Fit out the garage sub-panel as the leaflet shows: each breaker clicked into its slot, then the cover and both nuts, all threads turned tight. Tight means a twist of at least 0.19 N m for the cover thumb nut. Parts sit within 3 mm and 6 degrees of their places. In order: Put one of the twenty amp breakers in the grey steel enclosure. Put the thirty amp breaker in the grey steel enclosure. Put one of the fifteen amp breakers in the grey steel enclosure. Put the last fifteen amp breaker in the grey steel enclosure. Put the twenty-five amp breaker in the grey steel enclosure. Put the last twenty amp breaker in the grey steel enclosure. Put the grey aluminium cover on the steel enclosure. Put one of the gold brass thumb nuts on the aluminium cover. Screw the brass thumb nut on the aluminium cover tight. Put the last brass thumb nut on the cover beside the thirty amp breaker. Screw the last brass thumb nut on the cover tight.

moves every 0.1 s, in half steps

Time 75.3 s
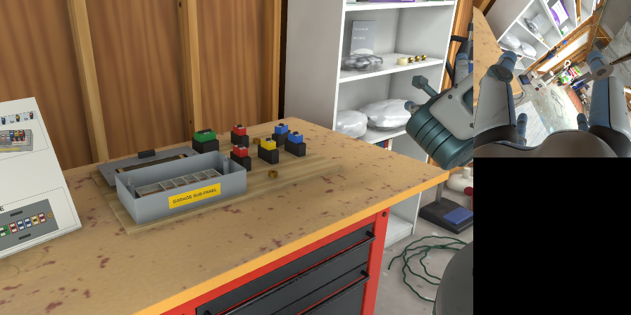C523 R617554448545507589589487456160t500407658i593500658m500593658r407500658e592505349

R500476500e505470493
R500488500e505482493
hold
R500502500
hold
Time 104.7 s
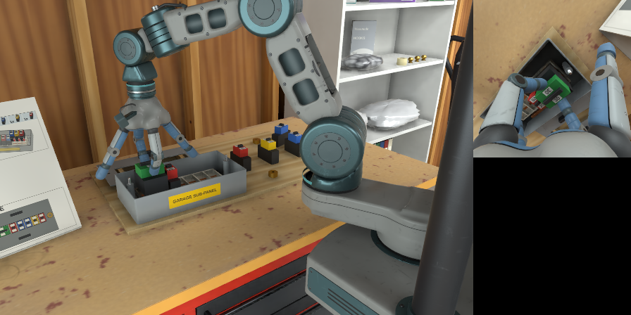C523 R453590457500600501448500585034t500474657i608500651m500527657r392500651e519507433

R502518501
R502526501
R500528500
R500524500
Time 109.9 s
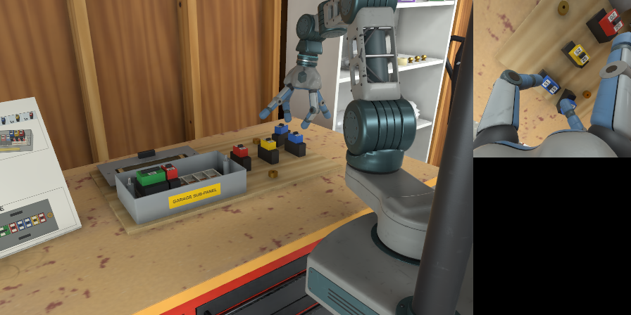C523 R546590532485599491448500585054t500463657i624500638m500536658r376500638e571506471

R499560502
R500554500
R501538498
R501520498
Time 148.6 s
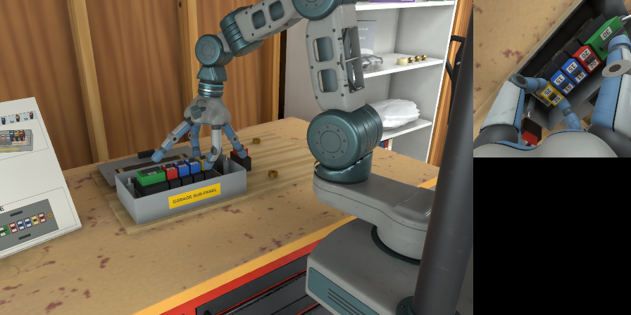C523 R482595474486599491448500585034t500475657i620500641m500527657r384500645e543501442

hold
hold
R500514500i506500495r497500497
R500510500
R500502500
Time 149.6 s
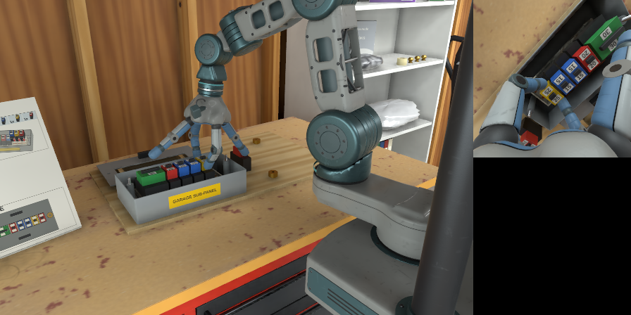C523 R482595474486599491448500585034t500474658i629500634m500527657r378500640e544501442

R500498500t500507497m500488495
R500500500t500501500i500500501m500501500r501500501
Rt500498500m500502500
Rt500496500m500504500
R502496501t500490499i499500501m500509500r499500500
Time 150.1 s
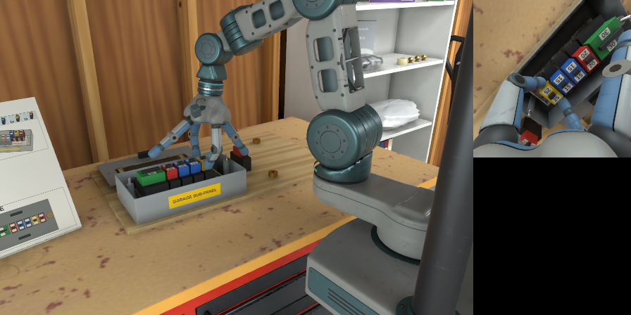C523 R482594474486599491448500585041t500471658i628500634m500531657r379500641e544501442

R502488501t500490499i498500503m500508500r498500498
R502474501t500494500i497500503m500504500
R505462503t500499500r497500498
R514462515i498500502
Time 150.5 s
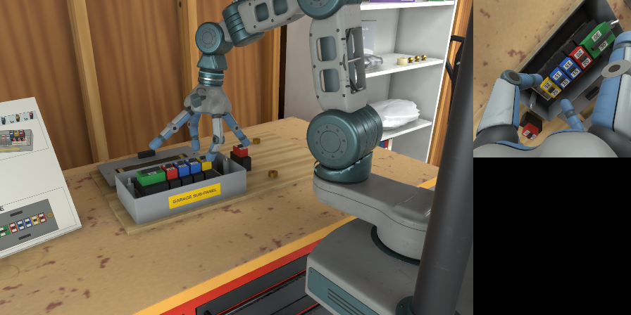C523 R482587475486599491448500585055t500463658i625500637m500537657r377500639e546501440

R524470533
R539486556r499500499
R552500573
R558508582
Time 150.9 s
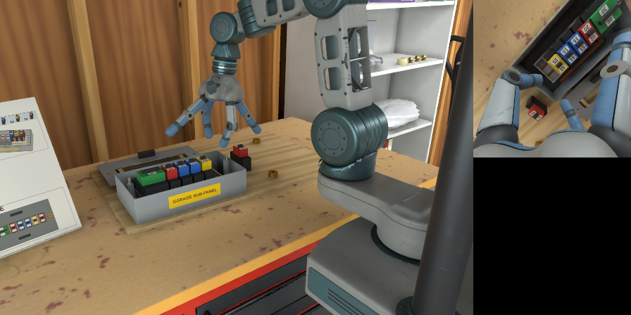C523 R491584488486599491448500585054t500463657i625500638m500536657r376500638e549501445

R560510583
R556508578
R551508570
R537508550
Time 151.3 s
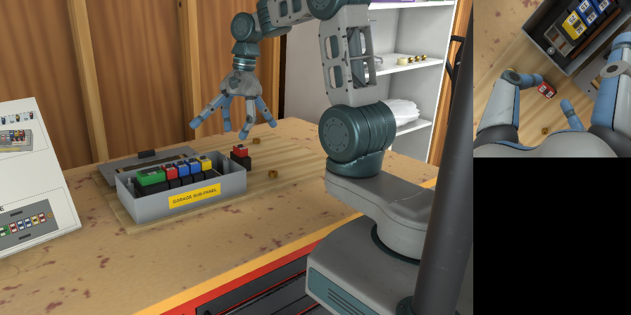C523 R503586504486599491448500585054t500463657i624500638m500536657r376500638e552502454

R523506532
R510502515
hold
hold
hold
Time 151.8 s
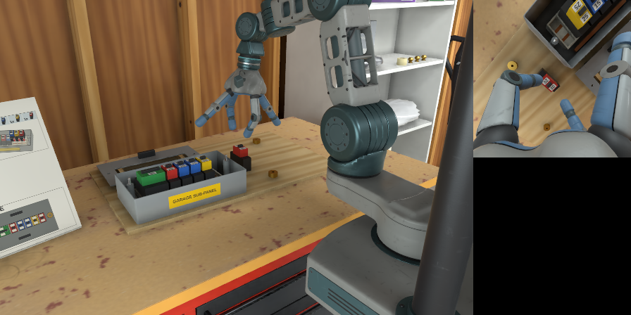C523 R505586506486599491448500585054t500463657i624500638m500536657r376500638e553503457

hold
R501516498
R504532498
R503550499
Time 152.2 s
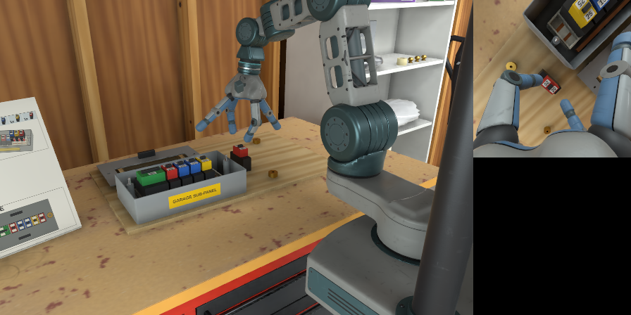C523 R505590506486599491448500585054t500463657i624500638m500536657r376500638e553503457

R500560500
R500554500
R501538498
R501520498502502501500
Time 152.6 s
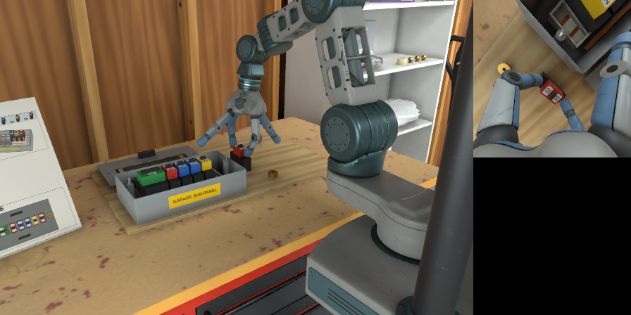C523 R505599506486599491448500585054t500463657i624500638m500536657r376500638e551504460

hold
hold
hold
Rt500505500m500495500
hold
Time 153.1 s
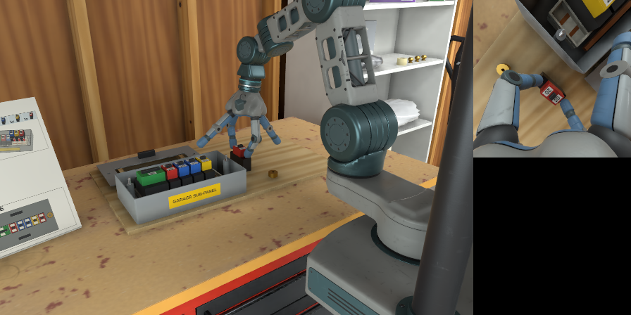C523 R505600506485599492448500586054t500463657i624500638m500536657r376500638e551504459

Rt500505500
Rt500505500m500495500
Rt500505500m500495500
Rt500505500
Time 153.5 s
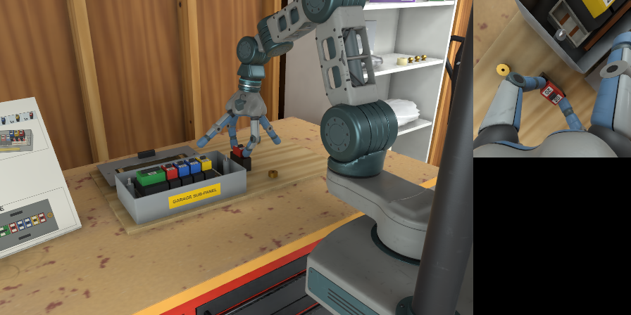C523 R505600506485599492448500586039t500471658i624500638m500530657r376500638e551504459

Rt500505500m500500501
Rt500503499m500495499
Rt500508496i497500503m500486494r503500502
Rt500512493i493500506m500477489r506500505
R500496500t500514493i493500506m500476488r507500506
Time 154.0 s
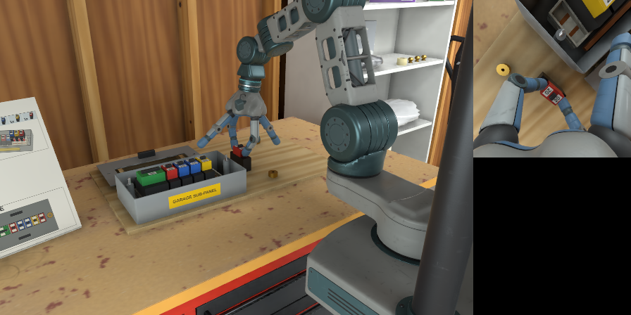C523 R505600506485599492448500586035t500474657i622500640m500528657r379500640e551504459

R500484500i493500506r507500505
R500462500i493500505m500477489r507500505
R500438500i493500505r507500505
R500422500i493500505r507500505
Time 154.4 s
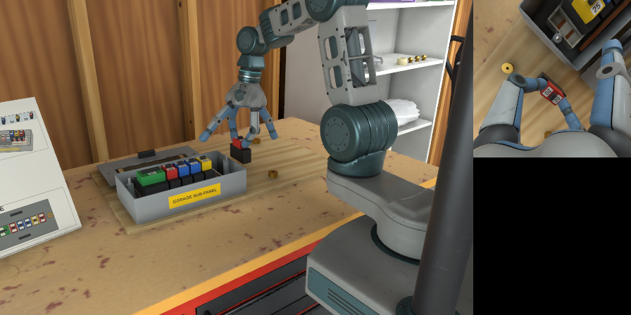C523 R505592506485599492448499586034t500474656i613500647m500527657r387500647e553503457

R500418500i493500505r507500505
R502430501i493500505r507500504
R502452501i495500503r507500504
R502476501i499500500r507500504
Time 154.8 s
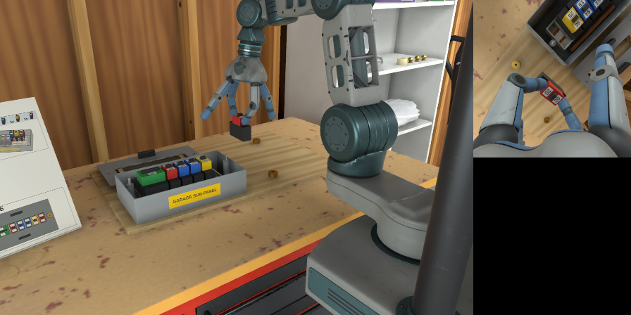C523 R505577506485599492448499586034t500474656i606500652m500527657r395500652e555502455

Ri502500499r507500504
Ri499500501
hold
Ri501500499
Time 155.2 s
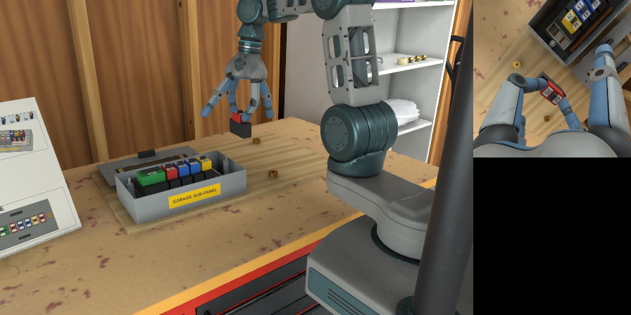C523 R505575506485599492448500586034t500474656i606500652m500527657r401500656e555502455

Ri504500497
hold
hold
hold
Rt500512496i503500498r493500496
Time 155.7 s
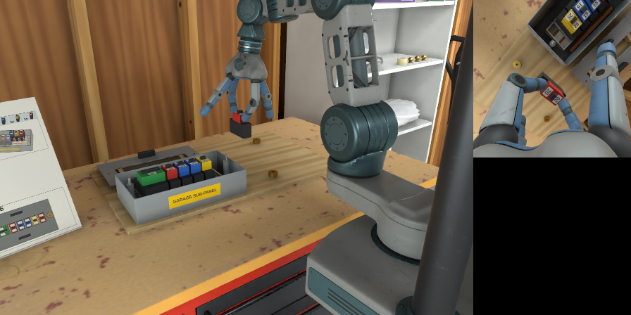C523 R505575506485599492448500586034t500474656i609500650m500527657r402500656e555502455

Rr491500495
Ri503500498r491500495
Rt500513495i503500498r491500495
Ri503500498r491500494
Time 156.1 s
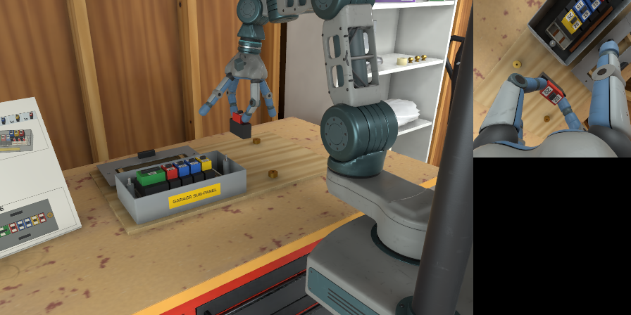C523 R505575506485599492448500586034t500474657i612500648m500527657r392500651e555502455

Ri503500498
Ri503500498
Rt500514494i503500498r495500496
hold
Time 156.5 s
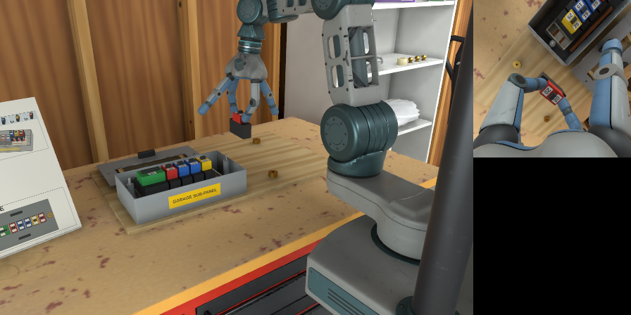C523 R505575506485599492448500586034t500474657i615500646m500527657r385500646e555502455

hold
R494502487
R484502472
R470502449
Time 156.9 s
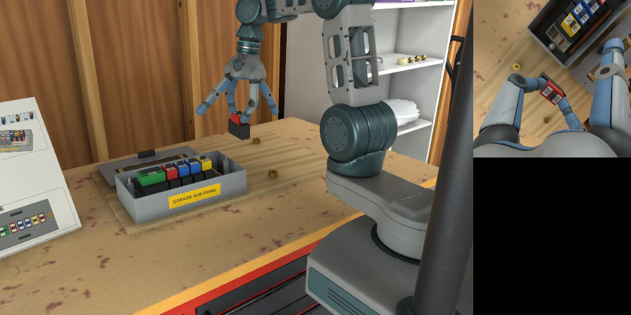C523 R504575504485599492448500586034t500474657i616500645m500527657r383500644e554502453

R458504430
R450504416
R447502413
R453504423
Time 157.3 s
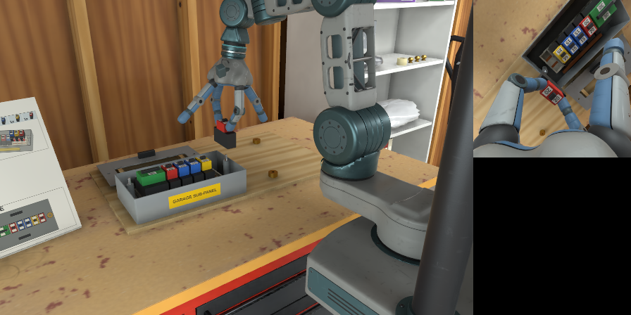C523 R494576487485599492449499586034t500474657i616500645m500527657r382500643e552500443

R463510438498498499500
R479524462
R491540483
R498552496
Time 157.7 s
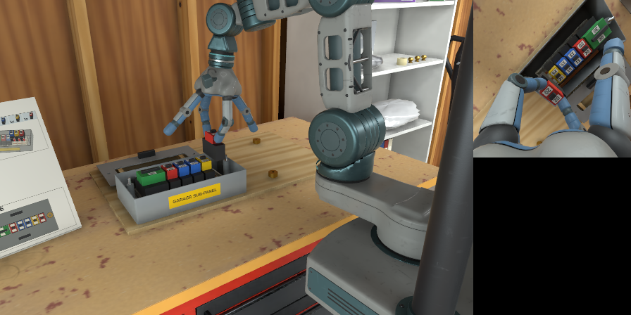C523 R488579478486599491448500585034t500474657i616500645m500527657r382500643e550500440

R498556499
R500544500
R503528499
R503514499
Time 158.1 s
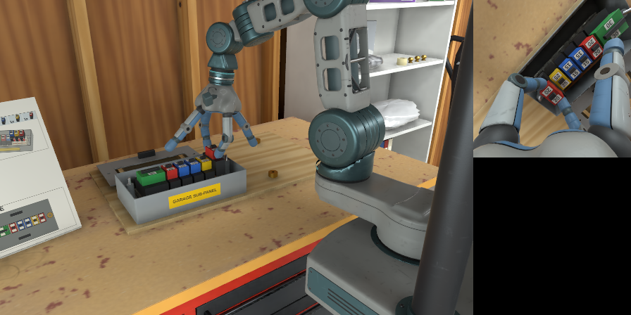C523 R488589478486599491448501585034t500474657i616500645m500527657r382500643e548500441

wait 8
R500500500
hold
hold
hold
hold
hold
hold
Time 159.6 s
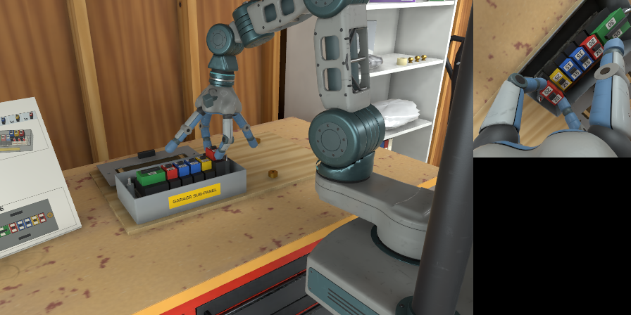C523 R488590478486599491448500585034t500474657i616500645m500527657r382500643e548500441

R500510500
R499518502
R499526502
R500530500
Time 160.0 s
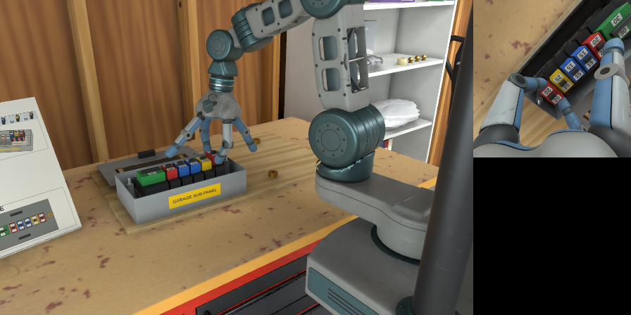C523 R488593478486599491448500585034t500474657i616500645m500527657r382500643e547501442

R501528498
R500522500
hold
Rt500511496i503500497m500481492r494500495
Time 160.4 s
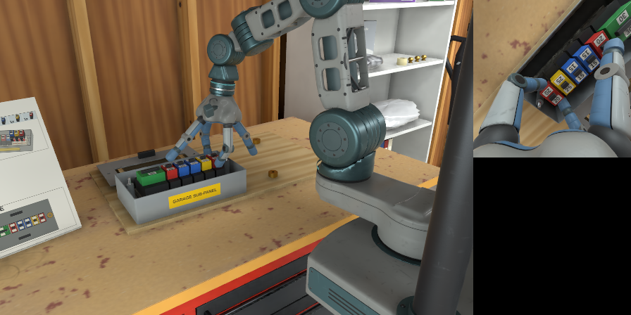C523 R488595478485599491448500585034t500474657i616500645m500527657r382500643e547501443

R500514500
R500510500
R500500500i503500497r496500496
R500492500
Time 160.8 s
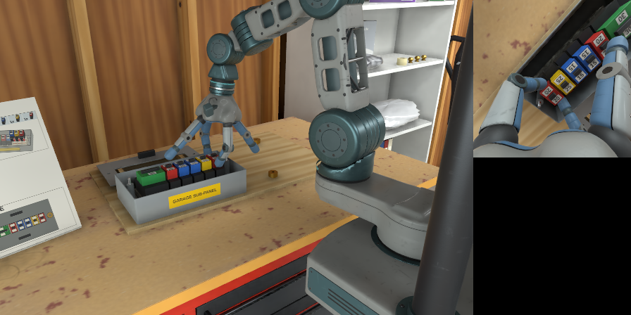C523 R488595478486599491448501585034t500473657i620500642m500527657r376500638e547501443

R501492498i503500497m500481491r497500497
R501494498502500501500
hold
hold
R500498500t500509497i502500498m500485494
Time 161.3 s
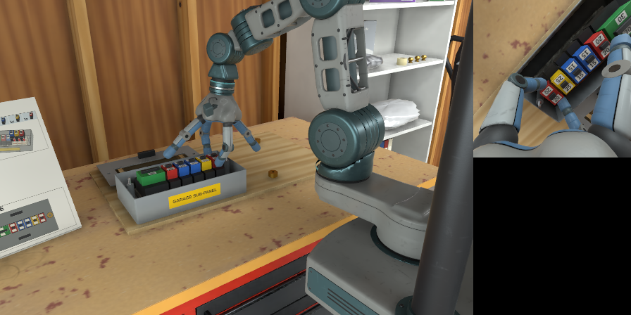C523 R488595478486599491448500585034t500474657i622500640m500527657r374500636e547501442

R500500500t500503499i501500500m500495498
Rt500499500i499500501m500501500
Rt500497500m500503500
R500494500t500495500i499500501m500505500
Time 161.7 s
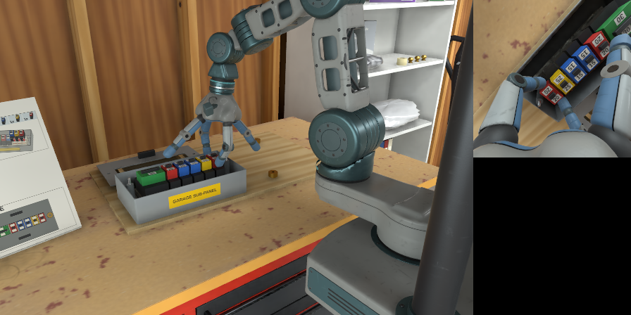C523 R488594478486599491448500585040t500471658i622500640m500530658r374500636e547501442

R500486500t500483499i501500499m500517499r501500501
R500472500502502497500t500473500i502500498m500526500
R495460501507502492500t500466500m500534500r502500502
R479462511512500488500t500467500m500535500
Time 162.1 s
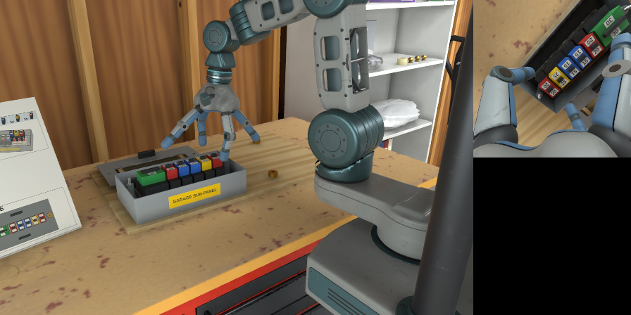C523 R487587479489599495449498586100t500439658i623500639m500558658r375500637e548500440

R461470523513500487500
R436484536510500487500
R418494547508500491500
R413502553506500494500
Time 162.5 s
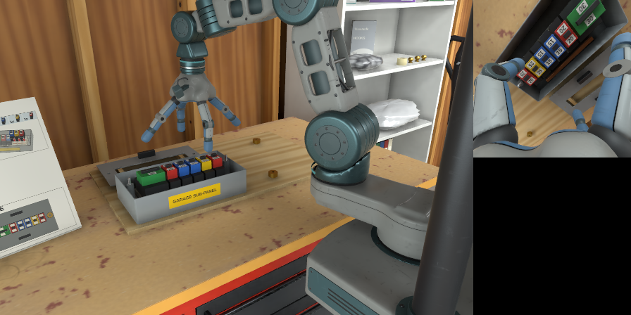C523 R473583487497600501448497586135t500423658i624500638m500577658r376500638e535504444

R411504556
R409504558
R412506557
R422508549
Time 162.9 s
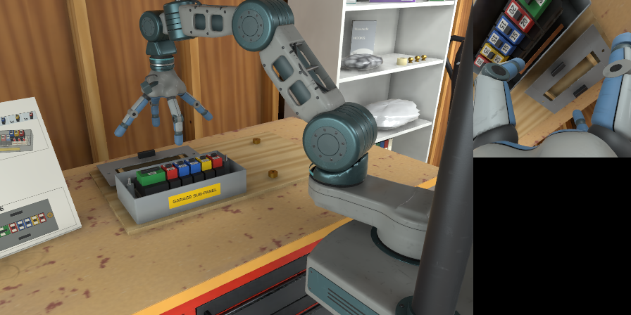C523 R455583499498600502448498586135t500423658i624500638m500577658r376500638e517516454

R432510543
R445518537e439586524
R460528527e451578515
R477528514e470554508
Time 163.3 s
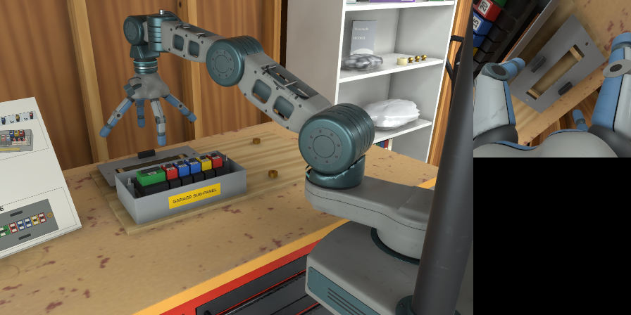C523 R444587505497600502448497585135t500423658i624500638m500577658r376500638e503535461

R491516507e492524502
Re502504501
hold
R502504501
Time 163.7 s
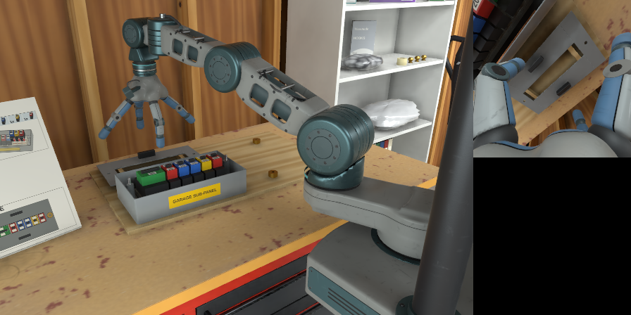C523 R443588506497600502448497585135t500423658i624500638m500577658r376500638e502538461

hold
hold
hold
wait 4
R502506497
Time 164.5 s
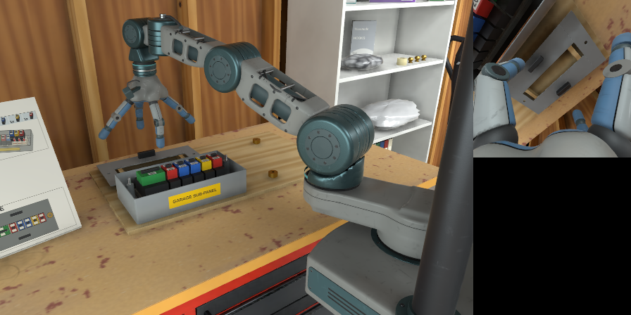C523 R443588506497600502448497585135t500423658i624500638m500577658r376500638e502538461

R502512497
R503518499
R503524499
R503528499
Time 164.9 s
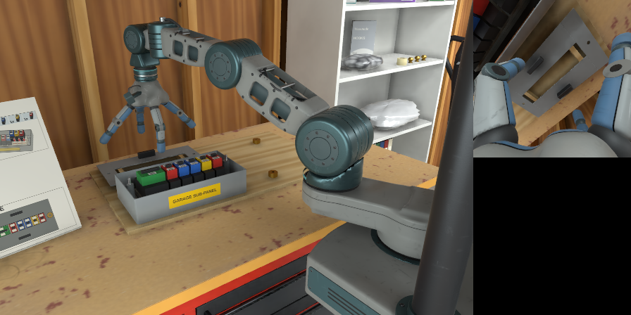C523 R444592506497600502448497586135t500423658i624500638m500577658r376500638e502536460

R501526498498500499500
R500526500
R502528501499500497500
R501528498e501502503
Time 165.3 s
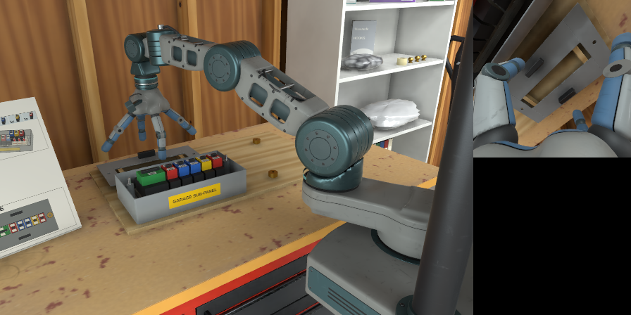C523 R444597505499600501448498586135t500423658i624500638m500577658r376500638e501537460

R499528497e501498505
R503528502498500499500e502502504
R501526498e499504502
R499528497e498502499
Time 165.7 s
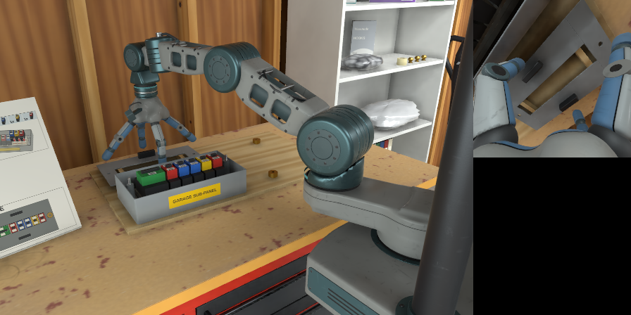C523 R444603505499600501448499585135t500423658i624500638m500577658r376500638e501538461

R502526501
R502520501498500499500
R501514498
hold
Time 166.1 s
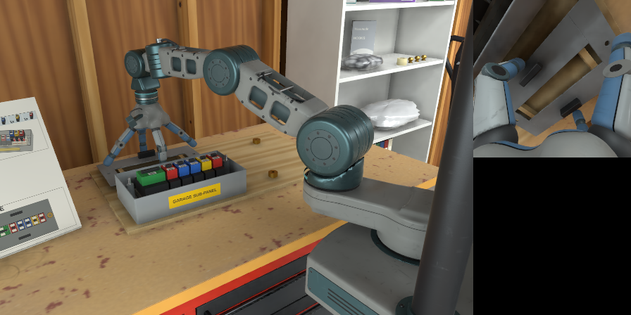C523 R444606505500600500448500585135t500423658i624500638m500577658r376500638e501539461

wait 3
Rt500504500m500495500
hold
Rt500504500
Rt500504500m500495500
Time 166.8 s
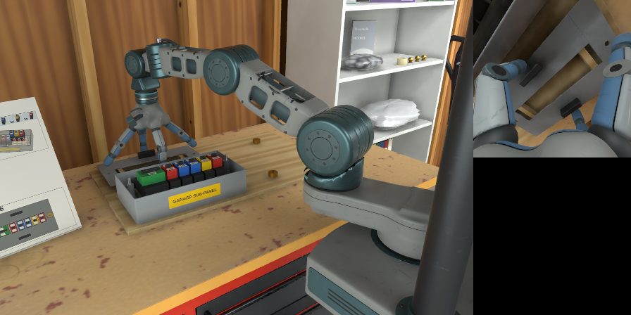C523 R444606505500600500448500585127t500427658i624500638m500573658r376500638e501539461

Rt500504500m500495500
Rt500504500m500495500
Rt500504500m500495500
Rt500504500m500501500
Rt500504500m500501500
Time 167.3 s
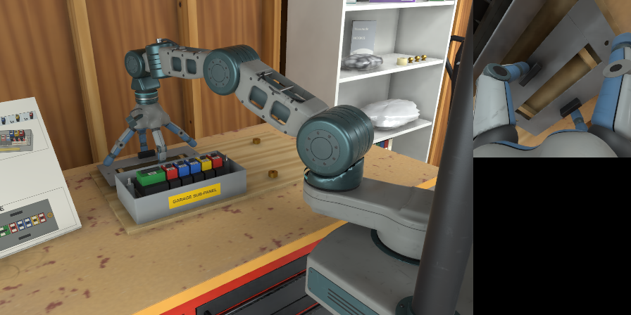C523 R444606505500600500448500585118t500433658i624500638m500570657r376500638e501539461

Rt500501500m500498500
Rt500506500i498500502m500487500r503500503
R500502500t500512500i495500505m500477500r506500505
R500498500t500517499i493500506m500472499r507500506
R501482498i493500505m500474498r507500505
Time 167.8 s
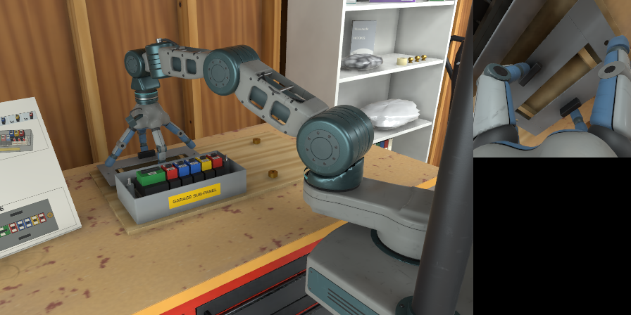C523 R444606505500600500448500585114t500434658i618500643m500567658r381500643e501539461

R501460498t500518499i493500505m500473498r507500505
R500430500i493500505r507500505
R503412499i493500505r507500505
R507436497i493500505r507500505
